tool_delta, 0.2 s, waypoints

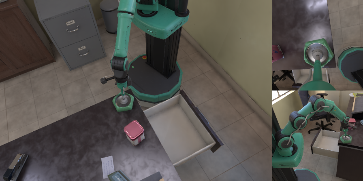R -139 903 496, -6 98 -20, -33 17 93, 40. Camera 1670, -7 84 53, 100 8 0

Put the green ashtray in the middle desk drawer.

R499501509500500500500
